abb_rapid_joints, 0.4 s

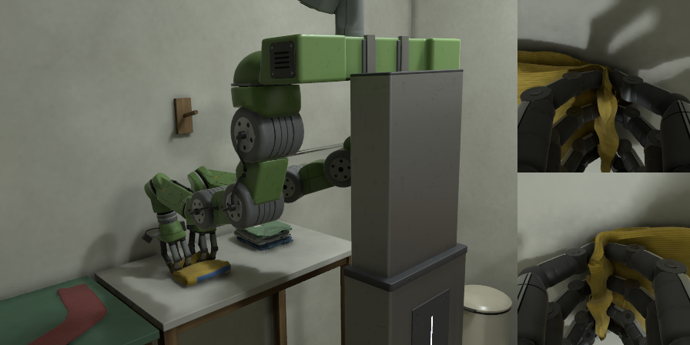R joints -23 37 21 37 148 119 -13, 585 56 18, -9 11 -99, -99 5 9, 0, tips 19 -9 144, 18 7 142, -18 8 143, -18 -8 143. L joints -3 20 43 33 51 -127 -134, 590 141 17, -10 -11 -99, 99 -5 -9, 1, tips 19 10 143, 18 -7 142, -18 -9 143, -18 9 143. Torso joints 684. Base. Camera -649 823 579, 76 -62 -20, -64 -77 -4
T_ROB_R: MoveAbsJ [-23.2,37.4,20.7,36.7,147.6,119.1,-13.3], vmax, fine, tool0;
T_ROB_R: g_MoveTo 0.4;
T_ROB_R: Set_thumb [18.8,-9.1,143.7];
T_ROB_R: Set_index [18.4,7.3,142.4];
T_ROB_R: Set_middle [-18.4,8.0,143.4];
T_ROB_R: Set_ring [-18.4,-8.0,143.2];
T_ROB_L: MoveAbsJ [-3.2,20.4,42.7,33.2,51.4,-126.5,-133.8], vmax, fine, tool0;
T_ROB_L: g_MoveTo 1.3;
T_ROB_L: Set_thumb [18.7,9.8,143.5];
T_ROB_L: Set_index [18.4,-7.4,142.4];
T_ROB_L: Set_middle [-18.4,-8.6,143.1];
T_ROB_L: Set_ring [-18.4,8.5,143.2];
Set_torso [684.5];
Set_base [0.0,0.0,0.0];

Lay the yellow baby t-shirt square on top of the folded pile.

T_ROB_R: MoveAbsJ [-23.3,34.1,24.5,39.3,145.6,122.5,-14.6], vmax, fine, tool0;
T_ROB_R: g_MoveTo 0.0;
T_ROB_R: Set_thumb [18.8,14.8,129.3];
T_ROB_R: Set_index [18.4,-25.2,120.7];
T_ROB_R: Set_middle [-18.4,-25.5,120.8];
T_ROB_R: Set_ring [-18.4,25.4,121.1];
T_ROB_L: MoveAbsJ [-3.1,18.3,46.1,34.1,52.8,-128.6,-132.4], vmax, fine, tool0;
T_ROB_L: g_MoveTo 0.0;
T_ROB_L: Set_thumb [18.6,-14.6,129.3];
T_ROB_L: Set_index [18.4,25.7,120.7];
T_ROB_L: Set_middle [-18.4,25.4,119.6];
T_ROB_L: Set_ring [-18.4,-26.1,119.5];
